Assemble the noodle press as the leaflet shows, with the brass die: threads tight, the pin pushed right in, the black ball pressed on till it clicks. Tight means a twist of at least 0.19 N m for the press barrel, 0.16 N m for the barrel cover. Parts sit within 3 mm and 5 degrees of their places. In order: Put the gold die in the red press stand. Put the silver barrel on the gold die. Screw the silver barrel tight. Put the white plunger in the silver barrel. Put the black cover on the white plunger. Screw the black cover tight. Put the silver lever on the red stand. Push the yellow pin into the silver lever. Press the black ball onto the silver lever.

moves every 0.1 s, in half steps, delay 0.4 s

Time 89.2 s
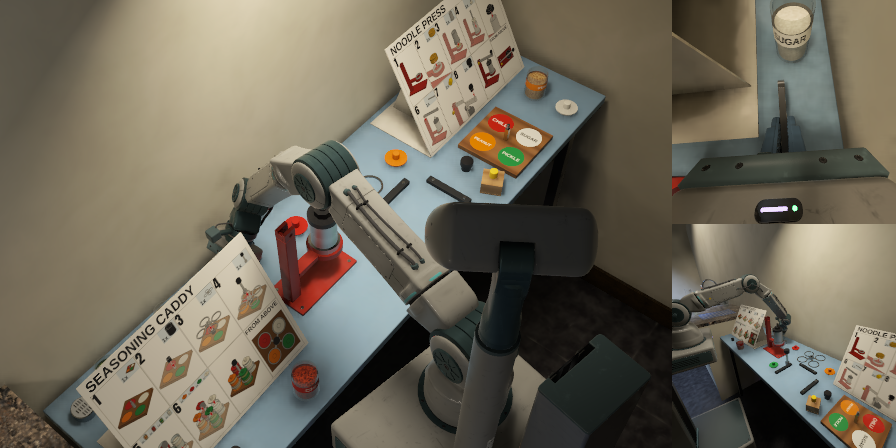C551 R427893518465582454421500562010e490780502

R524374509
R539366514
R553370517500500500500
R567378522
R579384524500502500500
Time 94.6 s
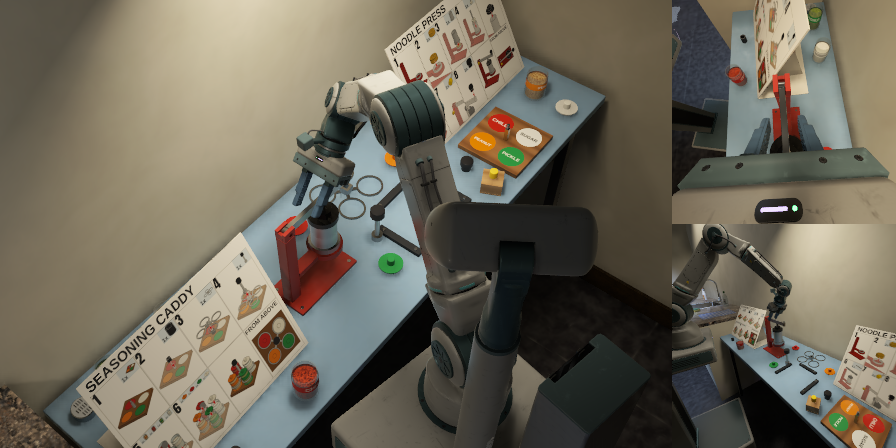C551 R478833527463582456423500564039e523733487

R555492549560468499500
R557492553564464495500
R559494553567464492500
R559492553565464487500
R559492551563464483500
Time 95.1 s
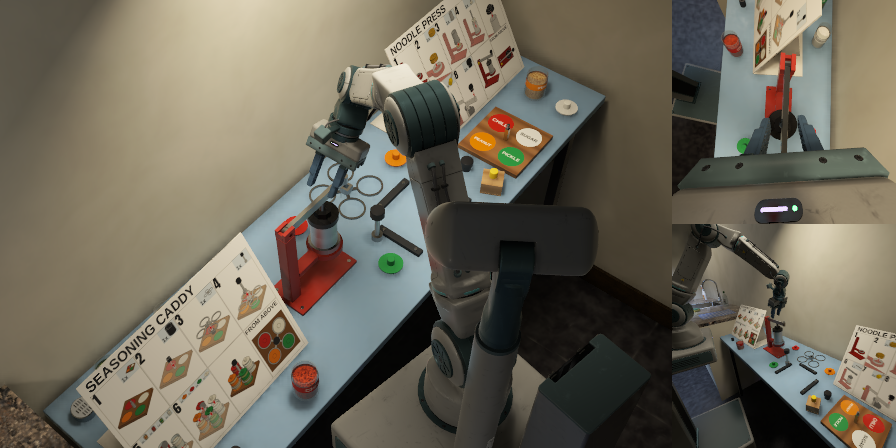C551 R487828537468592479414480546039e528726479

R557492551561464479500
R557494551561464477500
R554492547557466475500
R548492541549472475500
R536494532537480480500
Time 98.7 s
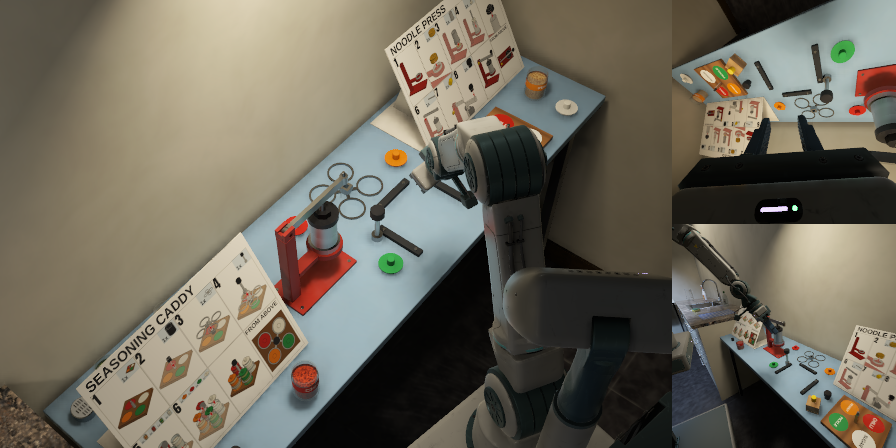C551 R543835551498584554431538439039e551726458

R564560568482434433500
R566560568480434433500
R566562570477434435500
R564562570475436437500
R559556561475444445500
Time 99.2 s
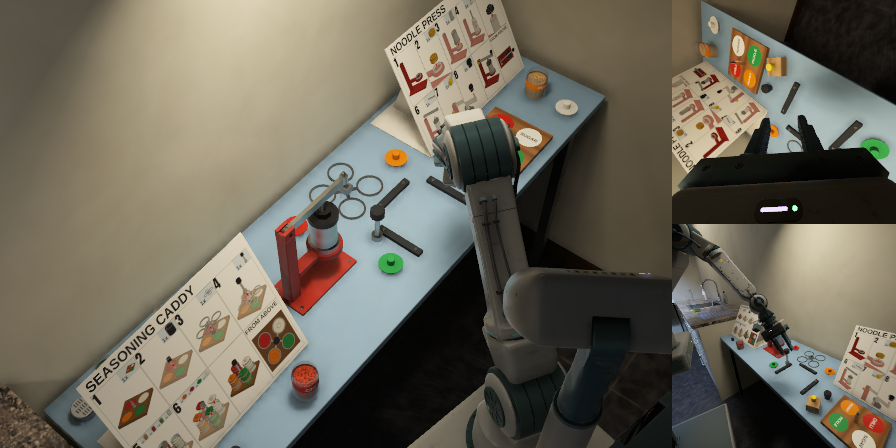C551 R559850568517584552504552414039e548742477

R549550553476454455500
R536538538484468467500
R523528525491480479500
R509514513497490490500
hold
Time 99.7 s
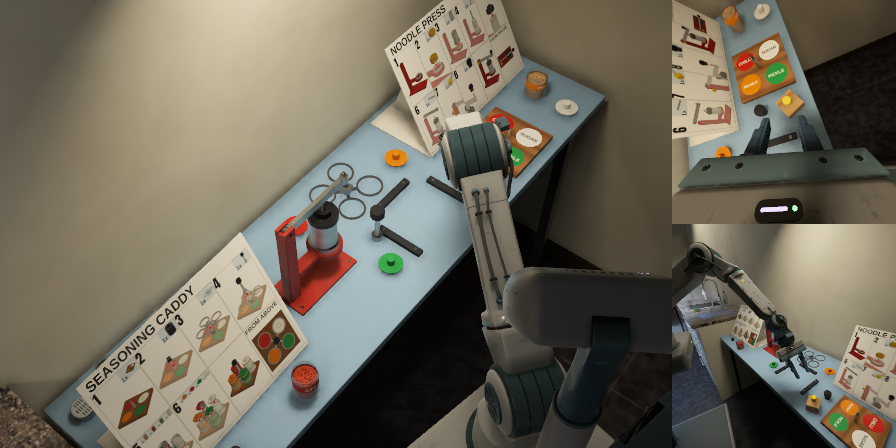C551 R574864583533581549564519426039e551758489

hold
hold
R506518504
R511536511
R515550515
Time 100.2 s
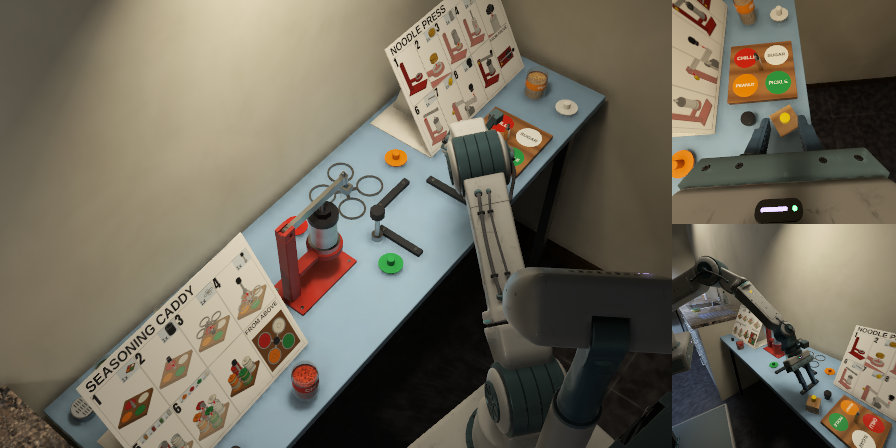C551 R579870589539578549577501437039e553767495

R513548519
R511540515
R509532511
R506516504
hold
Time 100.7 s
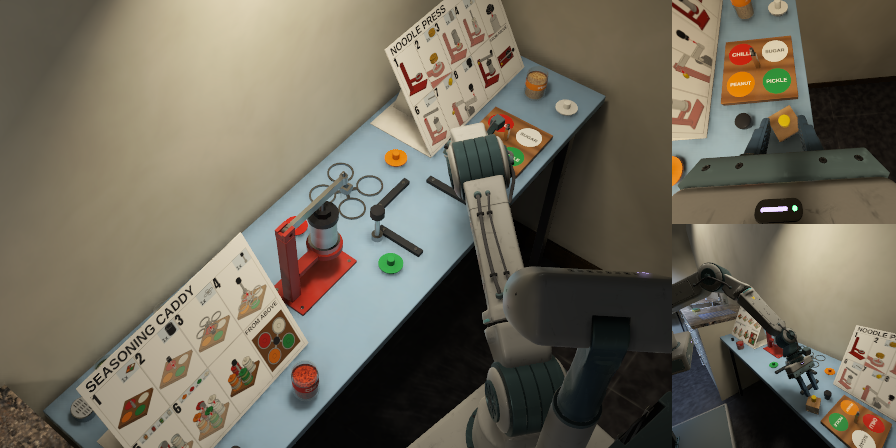C551 R581879592539578549577501437039e555775498

hold
hold
hold
R500500500500500500471
hold
hold
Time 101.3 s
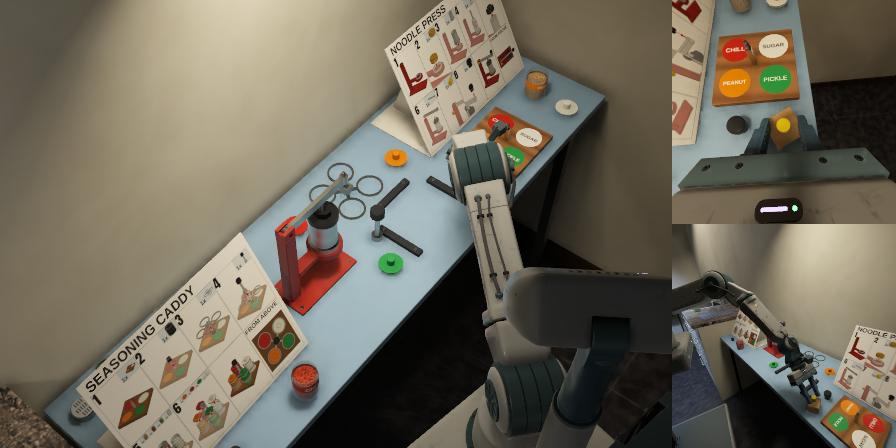C551 R583883593539578549577501437039e555779499

hold
R500492500
R500474500
R500456500
R500444500
R492442496500502504500
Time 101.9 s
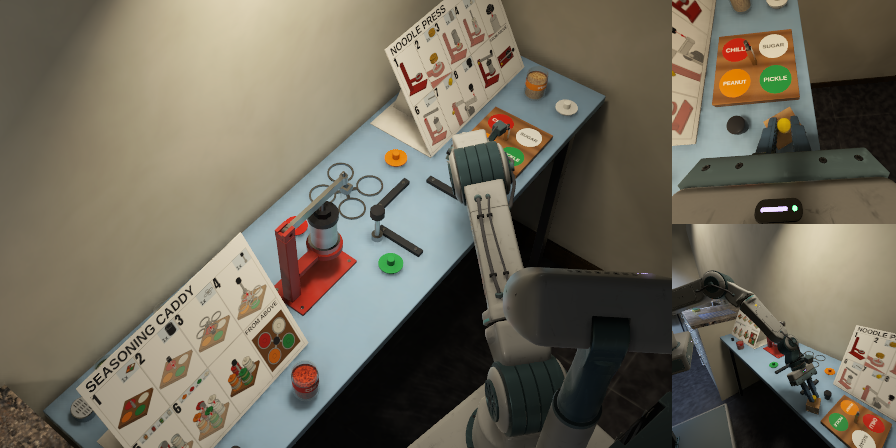C551 R583883593539578549577501437018e555779499

R483444485501506510500
R462446466507512520500
R435450442510518533500
R414452425512522543500
R404458417511526549500
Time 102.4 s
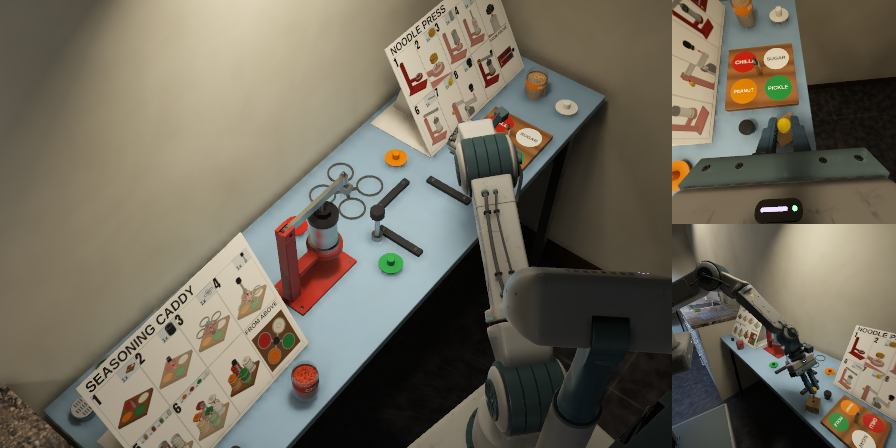C551 R581870592537579549576504435018e558768496

R400464415509528551500
R397468412507530552500
R397470412505530552500
R397472412505530554500
R397474412501530554500
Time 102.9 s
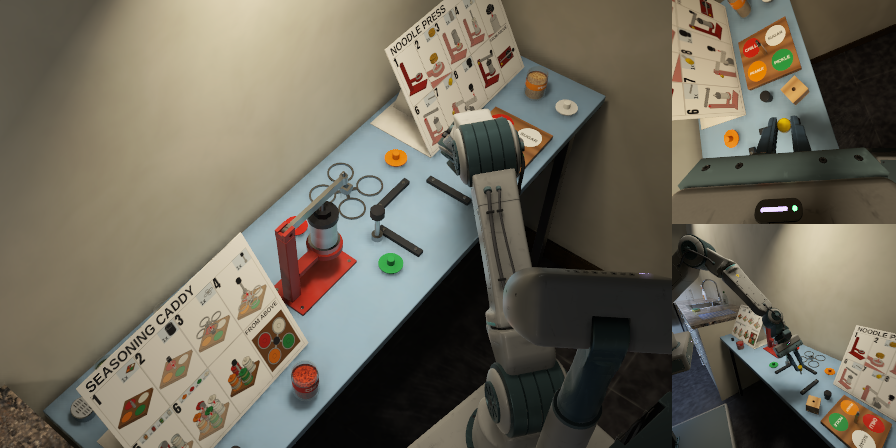C551 R561858574517584551556534424018e553747482

R395474412499528554500
R397474412497528554500
R395476412495530554500
R395476412493530556500
R393476412491528556500
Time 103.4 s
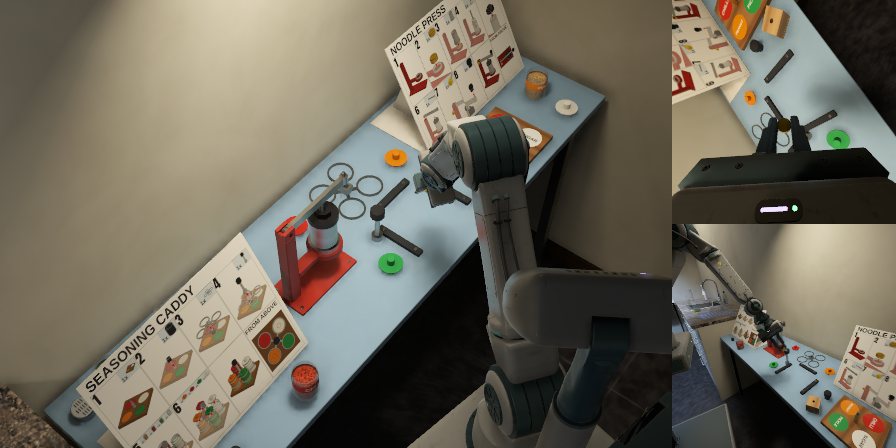C551 R536851552491585552514553416018e552733468

R397476412489526555500
R394478414487526553500
R392478414485524553500
R390478414483524553500e510498499
R400480423483520551500e508504506
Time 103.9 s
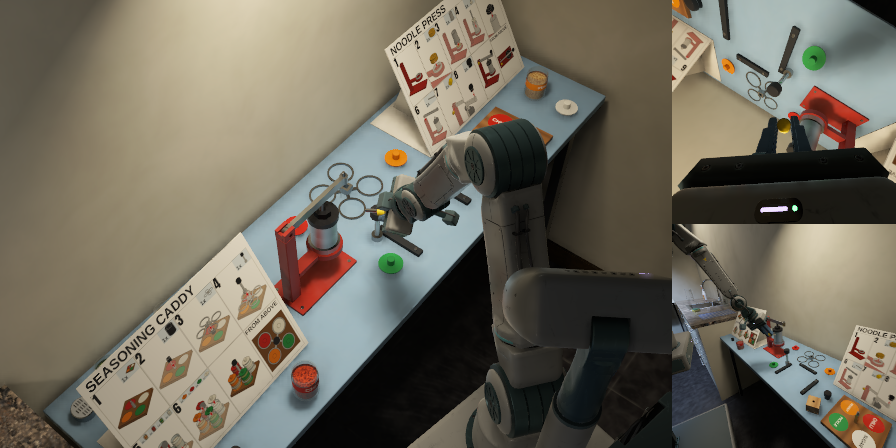C551 R510845529465578552470543415018e556725458

R413482435484518545500e499508512
R428488452486512535500
R449492471491508524500
R469496486495504514500
R486498495
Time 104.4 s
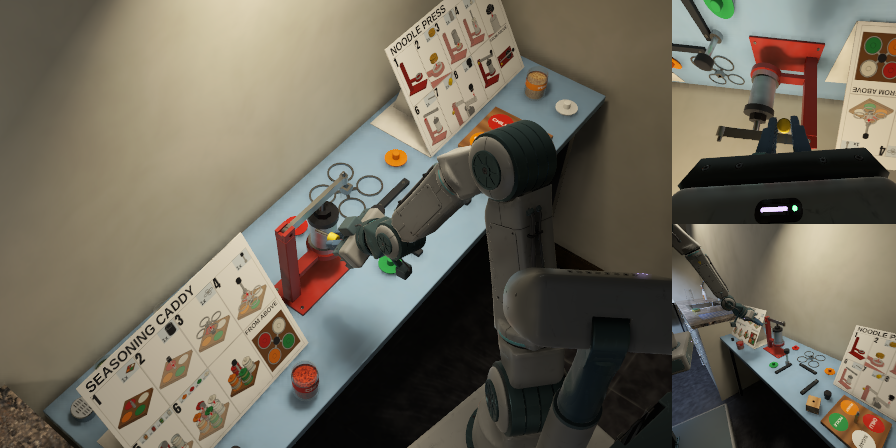C551 R486839509443566550441511420018e556724457

hold
hold
hold
R498502500
R498502502
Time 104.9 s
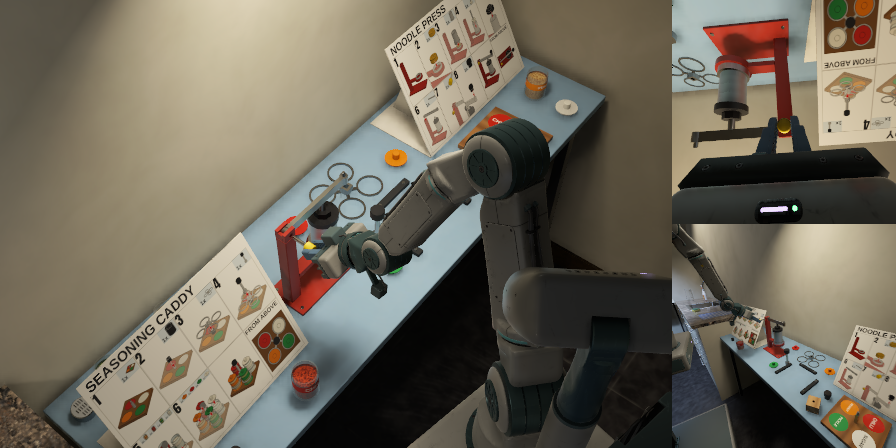C551 R478838505438561549438500422018e555726459

R494502506
R492500508
R490500507
R492500508
R491500510
R489500509
R492500508
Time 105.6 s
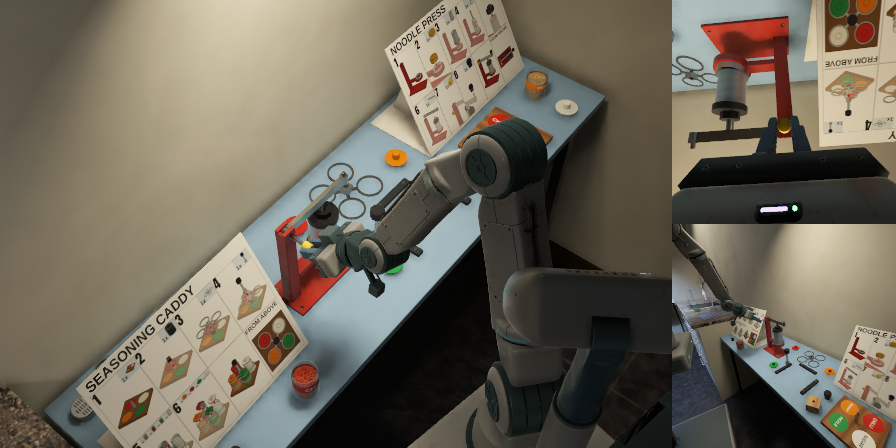C551 R477838506438561549438500422018e554726460

R494500508
R492500508
R492500508
R490500507
R490500507
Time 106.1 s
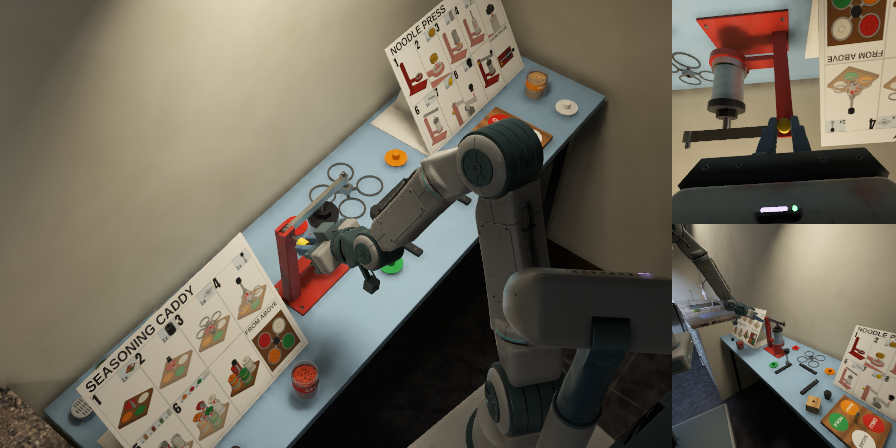C551 R475838508438561549438500422018e553727461

R492500508
R492500508
R491500510
R489500509
R492500508
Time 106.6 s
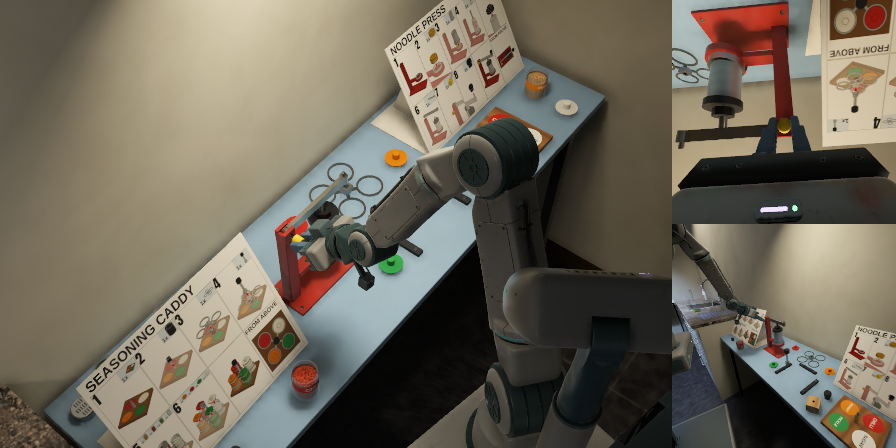C551 R472838509438561549438500422018e552728461

R492500506
hold
hold
R500500502
hold
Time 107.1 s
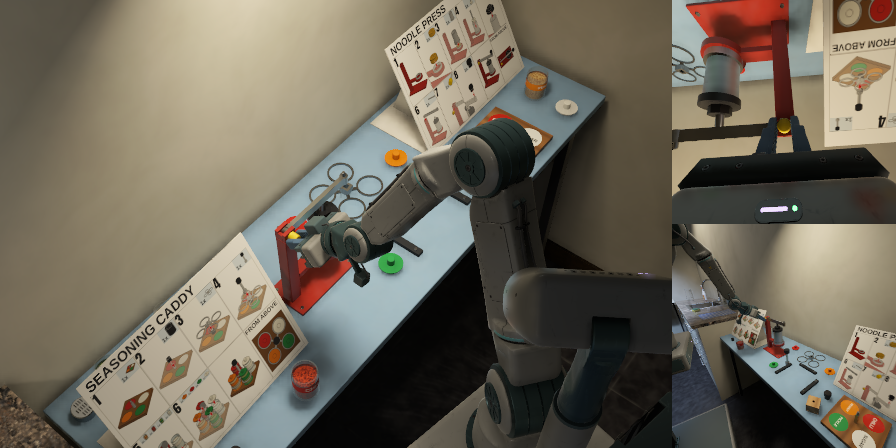C551 R470838511438561549438500422018e551729462

hold
hold
hold
hold
R500500502500500500533
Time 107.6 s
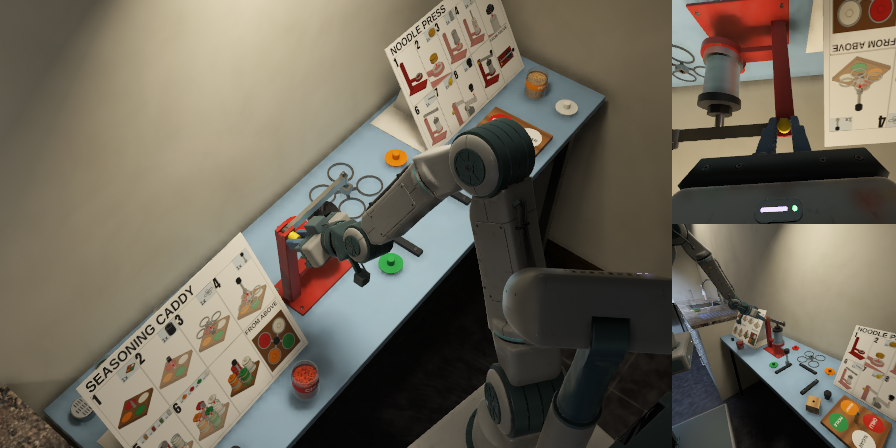C551 R471838511438561549438500422018e551729462

hold
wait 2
R506500492
R521502479
R539502474498504502500
R553504481492510506500
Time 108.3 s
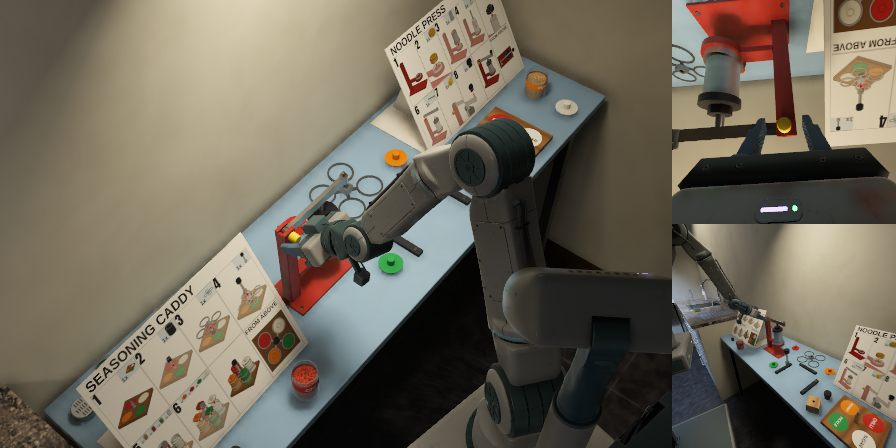C551 R470838511438561549438500422051e551729462

R568512506479522515500
R586524539463540526500
R601532565450554535500
R604534580446562539500
R602534586446566541500
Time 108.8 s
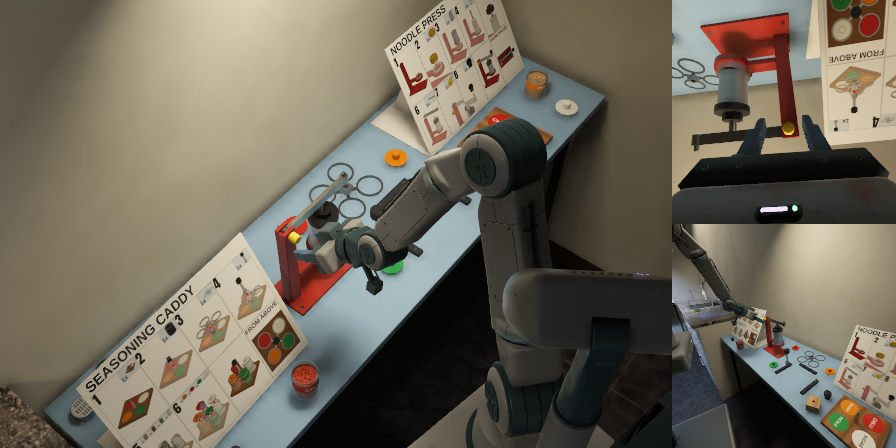C551 R481839508439562550432492427051e557727461

R597534589446566541500
R597536593448568541500
R597536595450568541500
R593536595450570541500
R593536595450570541500
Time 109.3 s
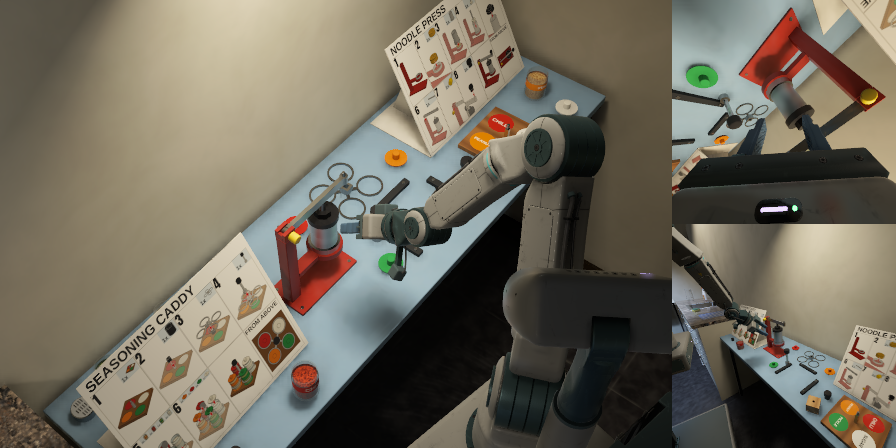C551 R505848528445566551419444483051e584738474

R591536597452570541500
R591536597454572542500
R591538599456572542500
R589538599458574542500
R589538599458574542500
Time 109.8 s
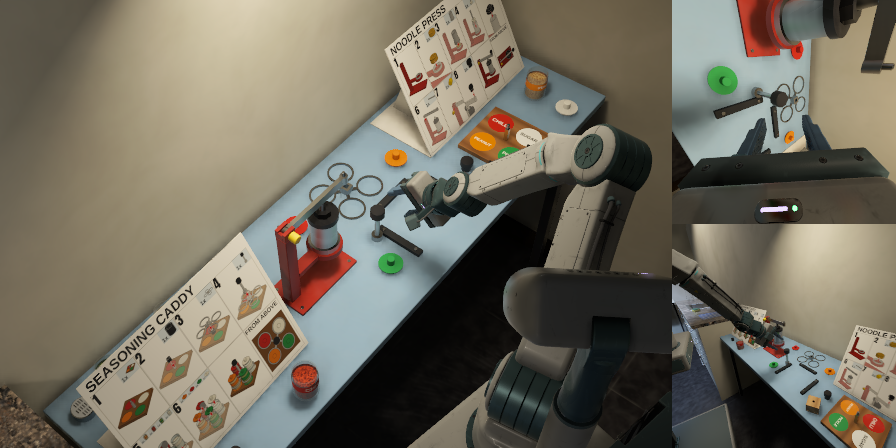C551 R529857553451571551455429554051e603753480

R587538599460574542500
R587538601460576542500
R587542601462576542500
R579538596466572538500
R570538586470562532500
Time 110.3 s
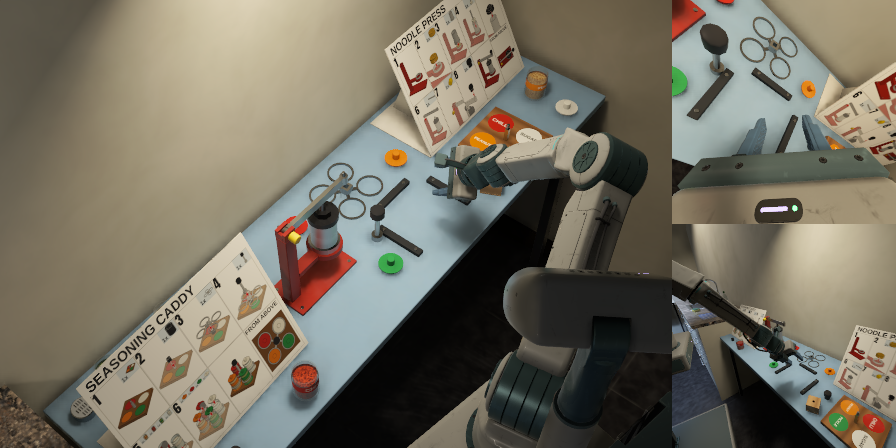C551 R551866578458574552525455586051e602764487

R553530567479548525500
R534526546485532515500
R517516525494520508500
R505508510
R502502500500502500500
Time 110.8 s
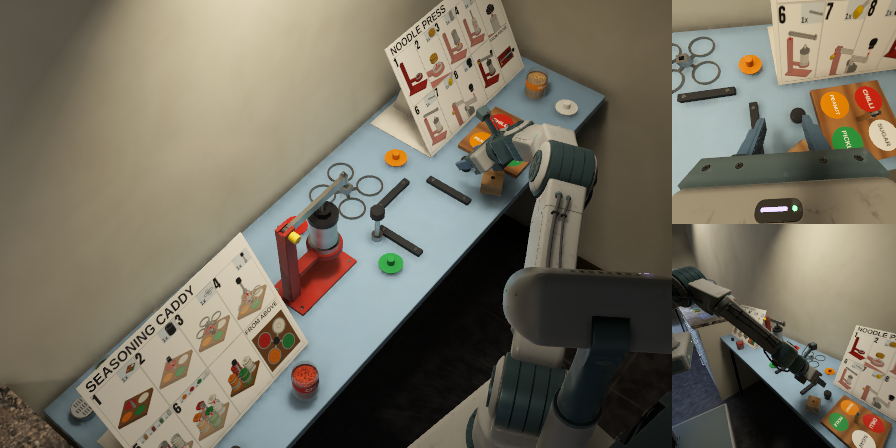C551 R569876601463577552578495563051e588781498

hold
hold
R496518506
R491536514
R487552517
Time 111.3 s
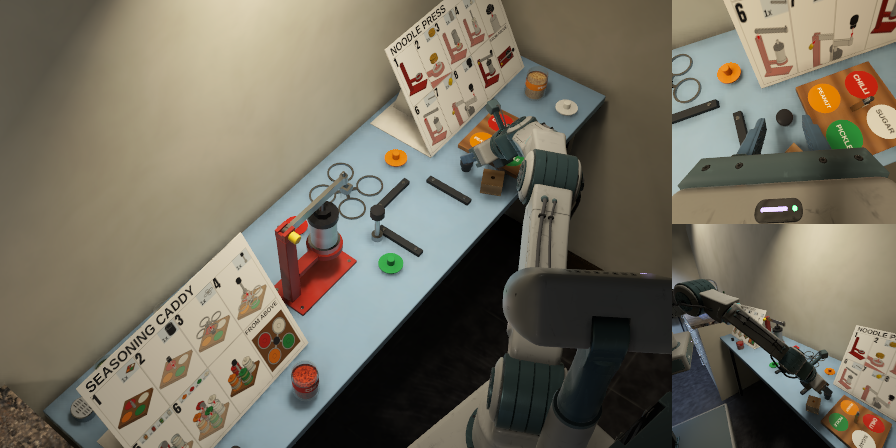C551 R572878604465577552583500556051e586785500

R487548517
R489542513
R491530512
R496518508
hold
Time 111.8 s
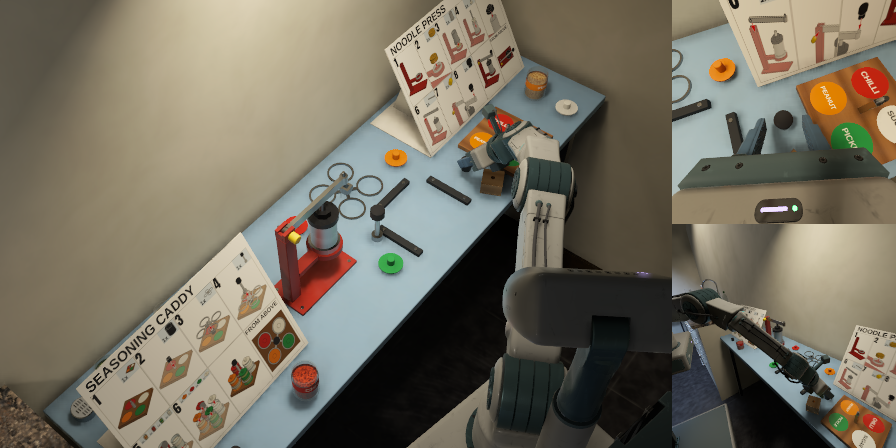C551 R570885607465578552583500556051e585792501

hold
hold
hold
R500500500500500500470
hold
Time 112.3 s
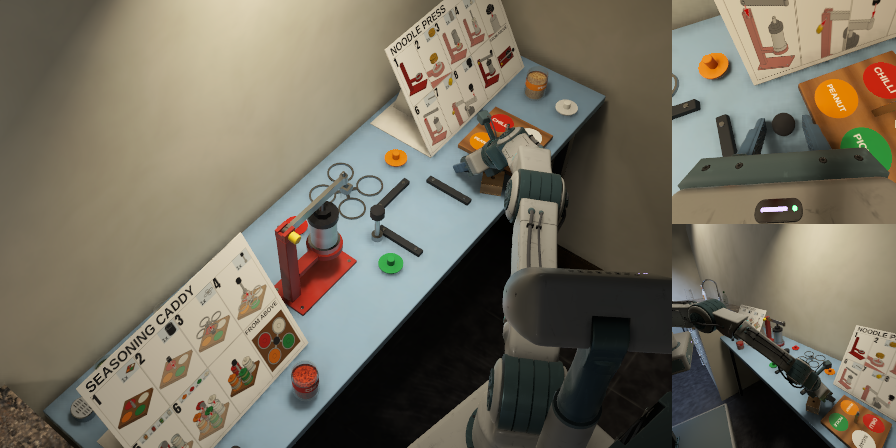C551 R569891609465578552583500556051e583800503

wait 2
R500496500
R500480500
R500462500
R500452498
R494452494
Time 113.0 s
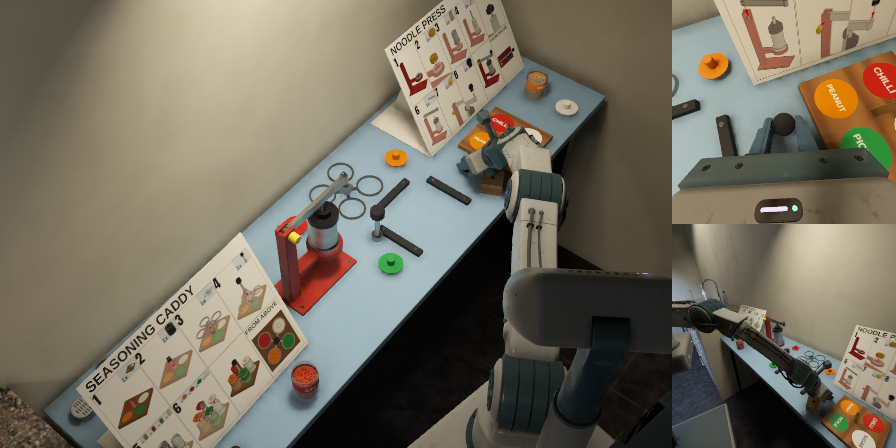C551 R569891609465578552583500556030e583800503

R477450479500496500500
R456444464498490500500
R435434444498486498500
R420426432498484498500
R412422425498482498500
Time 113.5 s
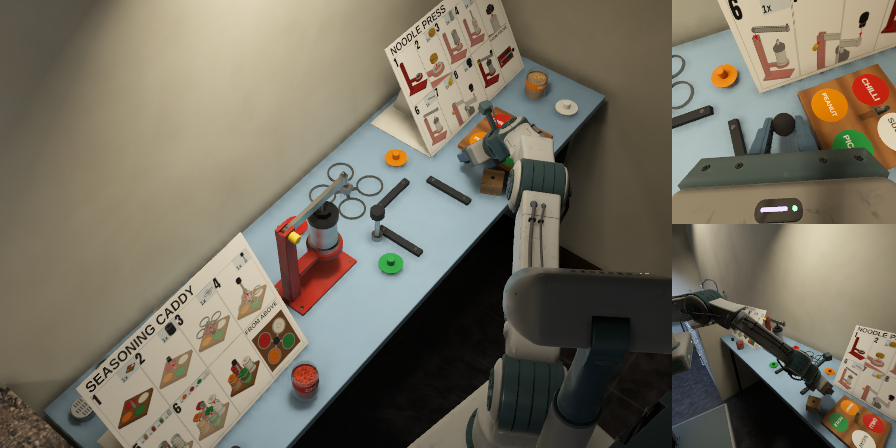C551 R567880607464577552582500557030e582789501

R410422423498482500500
R410424423498482500500
R410424421498482500500
R408426421498480500500
R406426421498480500500
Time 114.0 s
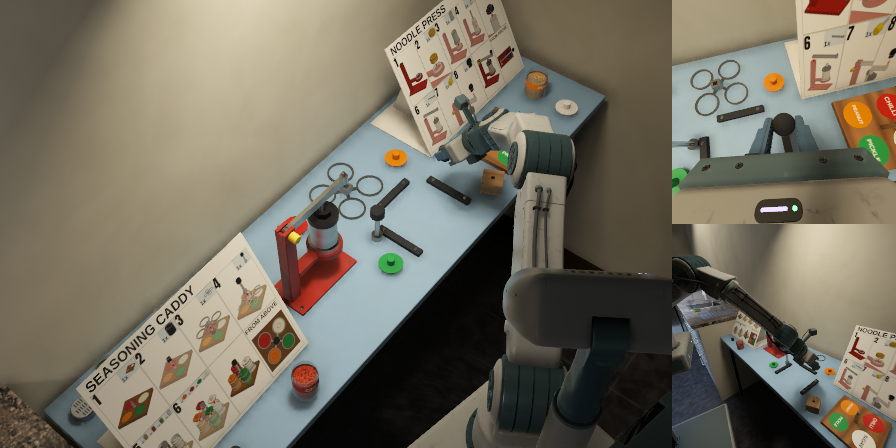C551 R548862590459578547574499567030e578763493

R408428421498482502500
R408428421500482502500
R408430421500480502500e473444444
R408432423500480500500e473448446
R416440429500484502500
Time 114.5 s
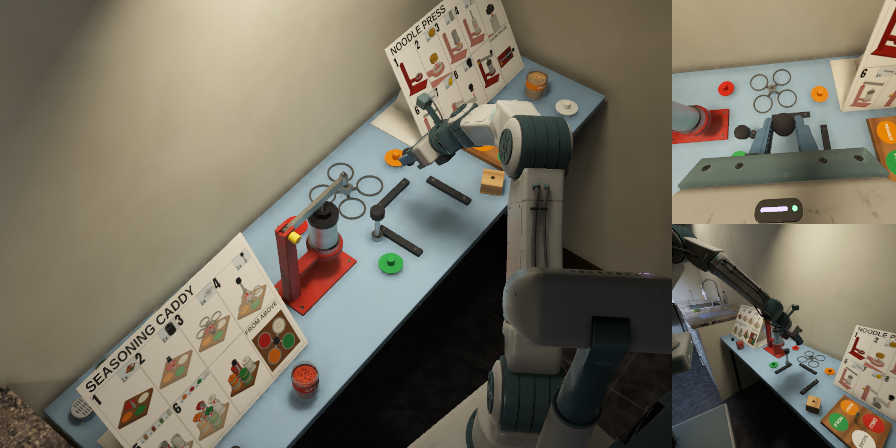C551 R528845572453579540563499577030e572747483

R427452440500486502500
R448470455500488502500
R466486470
R483494485500496500500
hold
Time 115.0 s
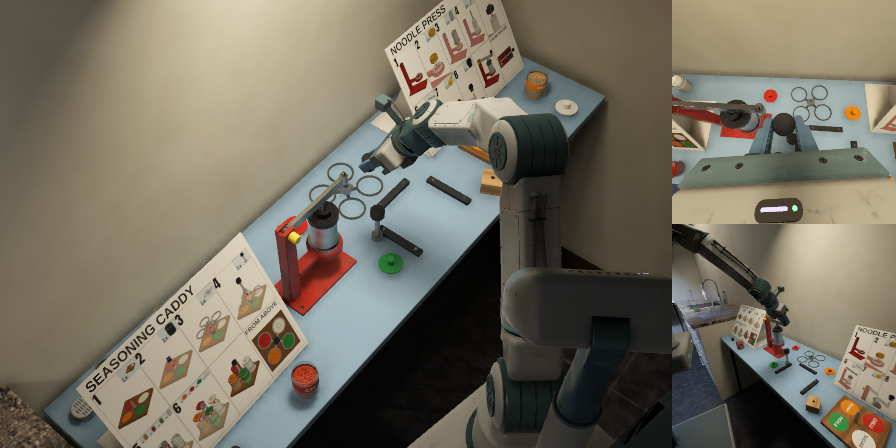C551 R504828551446578532550499586030e564731467

hold
hold
hold
R490502505
R481502511
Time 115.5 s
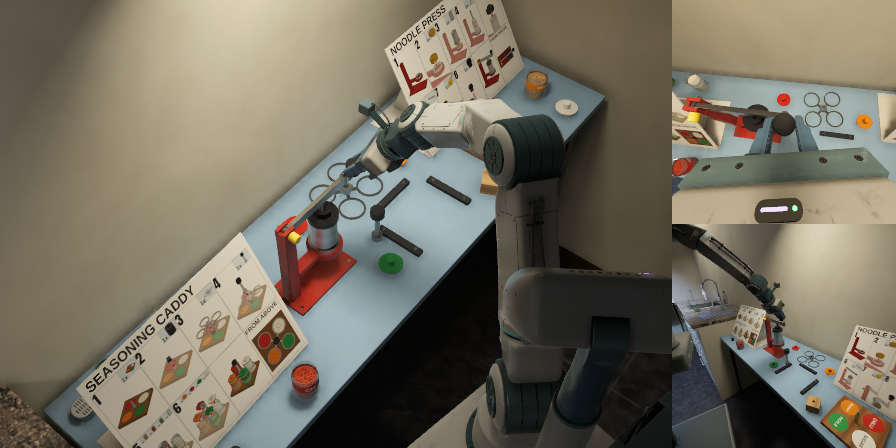C551 R500826547445578530547499588030e562729465

R475502513
R479502511
R486500507
R492500506
R496506504
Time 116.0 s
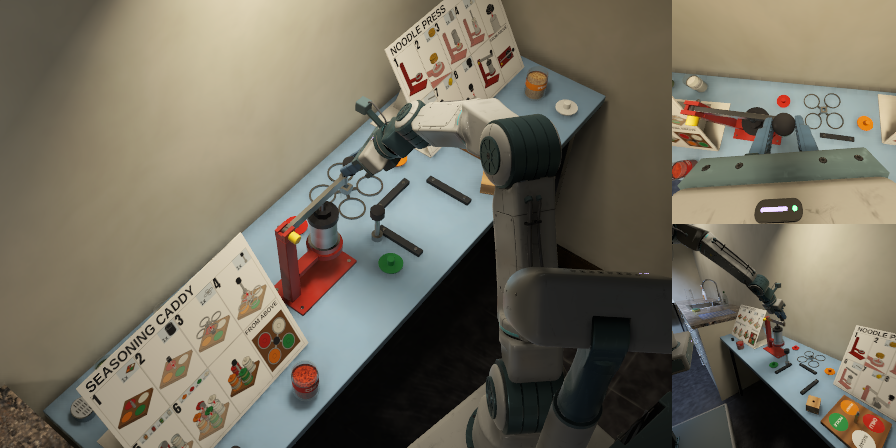C551 R497826549445578530547499588030e560730467

R498512502
R500516500
R500516500
hold
R500504500
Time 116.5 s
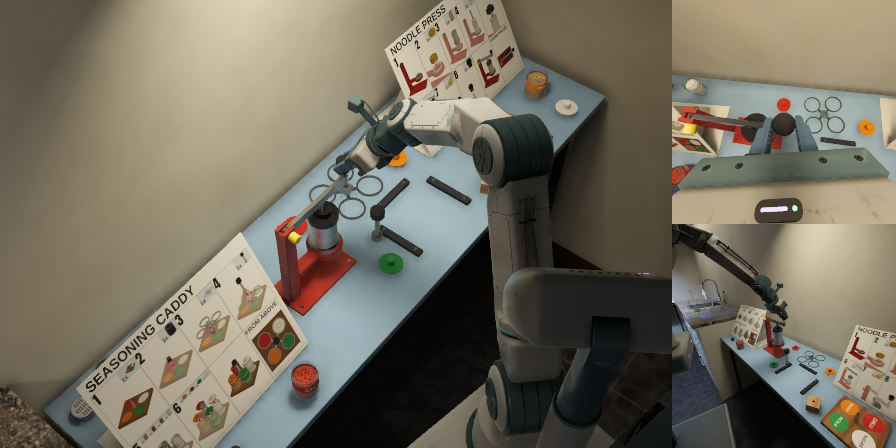C551 R494827550445578530547499588030e559731468

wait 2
R500504500
R500510500
R500514500
R500514500
R500516498
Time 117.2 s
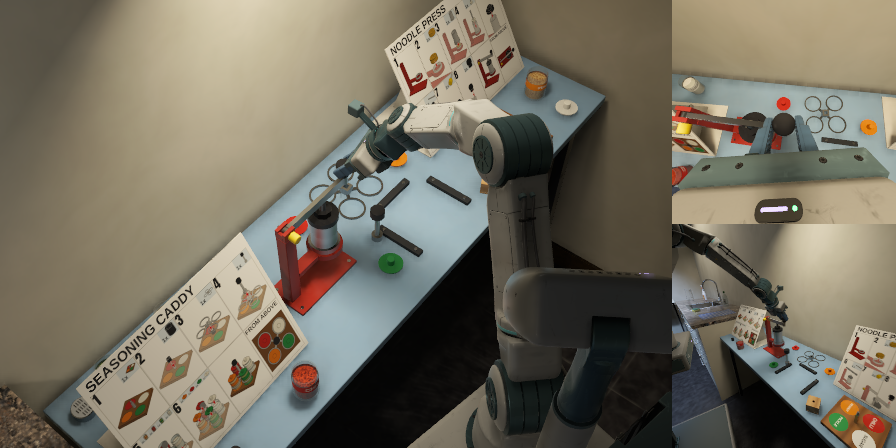C551 R494830550445578530547499588030e559733470

R500520500
R500522500
R500522500
hold
R500520500
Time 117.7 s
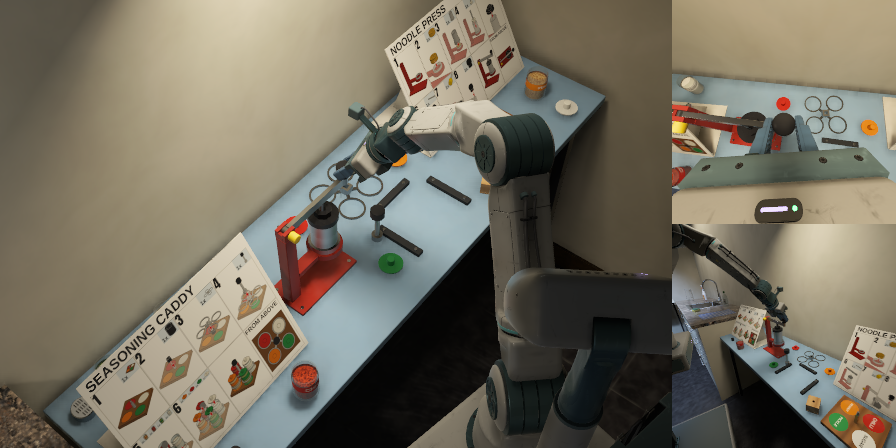C551 R494831550444577531547499588030e560734471

R500512500
R500504500
R498496500
R500490500
hold
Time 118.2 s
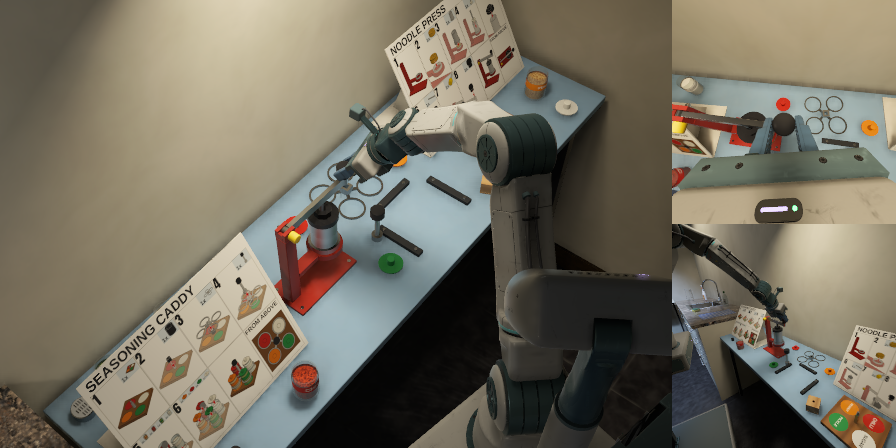C551 R495832550444577531547499588030e561734471

R500492498
R500500498
R500504498
hold
R500502500
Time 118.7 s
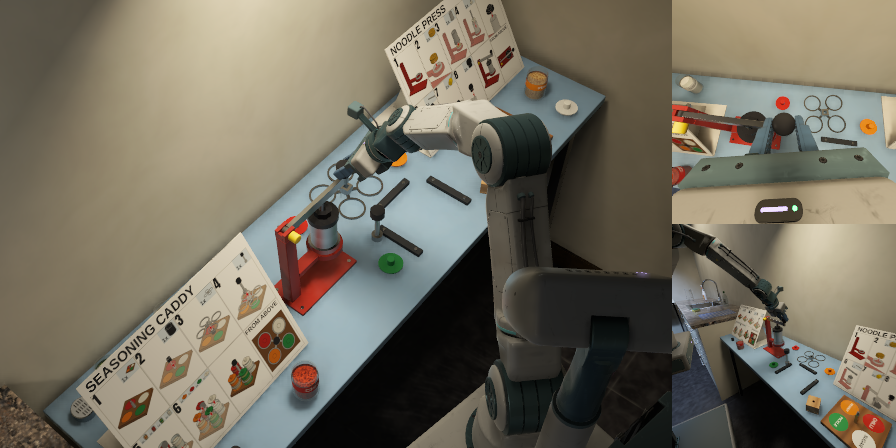C551 R495831550445578531547498588030e559733469

hold
hold
R500500500500500500522
hold
hold
hold
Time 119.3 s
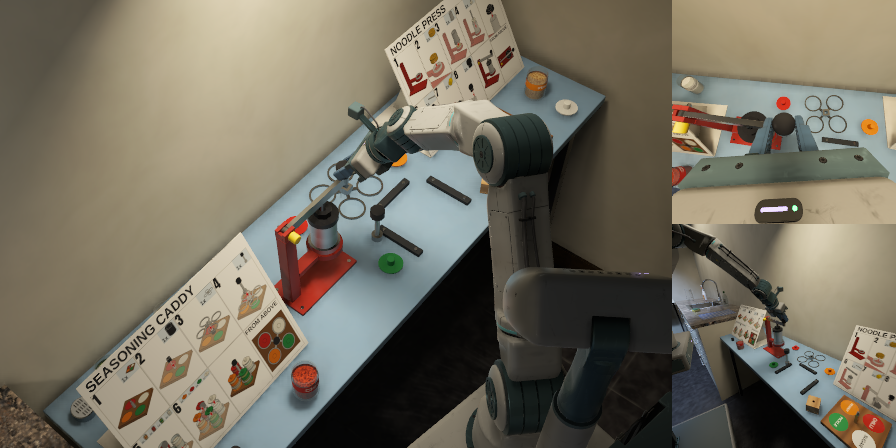C551 R495831550445578530547499588030e560733470

R504492498
R512474493
R523454487
R535438480
R550436473
